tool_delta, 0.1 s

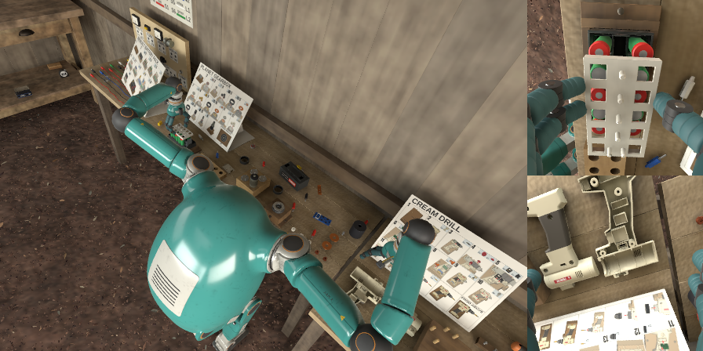R 470 852 422, 0 100 0, -52 0 86, 126, tips 0 -75 146, 12 74 147, -12 74 147. L -308 974 1186, 0 100 -2, 70 1 72, 57, tips 0 42 146, 12 -32 146, -12 -32 146. Base. Camera 1075, 8 73 68, 99 -11 0

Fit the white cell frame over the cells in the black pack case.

Rt500500500 L506499501500500500486t500494500i500504499m500504499 B500500500
